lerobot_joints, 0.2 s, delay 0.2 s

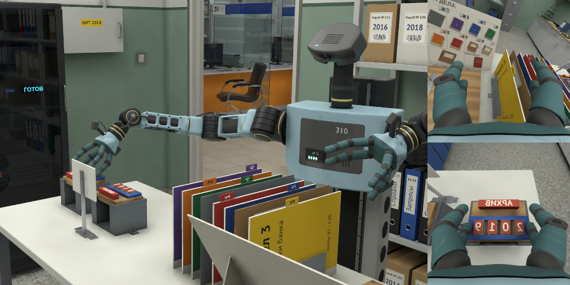R joints 122 115 -107 81 -87 54 -114, 395 -727 137, 74 -19 -65, -25 -97 0, 99, tips 19 -58 131, 19 58 131, -19 58 131, -19 -58 131. L joints 59 90 -39 135 -101 40 -42, 495 210 297, 80 -46 -38, -34 -88 33, 112, tips 19 66 131, 19 -66 131, -19 -66 131, -19 66 131. Torso joints 601. Base. Camera 1568 619 596, -80 -57 -21, -58 81 1
{"right_j1.pos": 121.9, "right_j2.pos": 115.2, "right_j3.pos": -106.5, "right_j4.pos": 81.1, "right_j5.pos": -87.0, "right_j6.pos": 53.5, "right_j7.pos": -113.6, "right_grip.pos": 89, "right_thumb_x.pos": 18.6, "right_thumb_y.pos": -57.6, "right_thumb_z.pos": 131.3, "right_index_x.pos": 18.6, "right_index_y.pos": 57.8, "right_index_z.pos": 130.9, "right_middle_x.pos": -18.6, "right_middle_y.pos": 58.1, "right_middle_z.pos": 131.4, "right_ring_x.pos": -18.6, "right_ring_y.pos": -58.3, "right_ring_z.pos": 130.9, "left_j1.pos": 59.0, "left_j2.pos": 89.6, "left_j3.pos": -38.5, "left_j4.pos": 135.4, "left_j5.pos": -101.2, "left_j6.pos": 40.5, "left_j7.pos": -41.8, "left_grip.pos": 100, "left_thumb_x.pos": 18.6, "left_thumb_y.pos": 66.1, "left_thumb_z.pos": 131.0, "left_index_x.pos": 18.6, "left_index_y.pos": -66.1, "left_index_z.pos": 131.0, "left_middle_x.pos": -18.6, "left_middle_y.pos": -66.2, "left_middle_z.pos": 131.0, "left_ring_x.pos": -18.6, "left_ring_y.pos": 66.2, "left_ring_z.pos": 131.0, "t1.pos": 600.6, "forward.pos": 0.0, "left.pos": 0.0, "turn_left.pos": 0.0}

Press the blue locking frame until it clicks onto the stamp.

{"right_j1.pos": 121.9, "right_j2.pos": 115.4, "right_j3.pos": -108.2, "right_j4.pos": 80.6, "right_j5.pos": -86.1, "right_j6.pos": 51.9, "right_j7.pos": -114.5, "right_grip.pos": 89, "right_thumb_x.pos": 18.6, "right_thumb_y.pos": -57.8, "right_thumb_z.pos": 131.2, "right_index_x.pos": 18.6, "right_index_y.pos": 58.2, "right_index_z.pos": 130.8, "right_middle_x.pos": -18.6, "right_middle_y.pos": 58.0, "right_middle_z.pos": 131.3, "right_ring_x.pos": -18.6, "right_ring_y.pos": -57.4, "right_ring_z.pos": 130.9, "left_j1.pos": 59.0, "left_j2.pos": 89.2, "left_j3.pos": -38.5, "left_j4.pos": 135.3, "left_j5.pos": -101.5, "left_j6.pos": 40.8, "left_j7.pos": -41.6, "left_grip.pos": 100, "left_thumb_x.pos": 18.6, "left_thumb_y.pos": 66.1, "left_thumb_z.pos": 131.0, "left_index_x.pos": 18.6, "left_index_y.pos": -66.2, "left_index_z.pos": 131.0, "left_middle_x.pos": -18.6, "left_middle_y.pos": -66.2, "left_middle_z.pos": 131.0, "left_ring_x.pos": -18.6, "left_ring_y.pos": 66.2, "left_ring_z.pos": 131.0, "t1.pos": 600.4, "forward.pos": 0.0, "left.pos": 0.0, "turn_left.pos": 0.0}
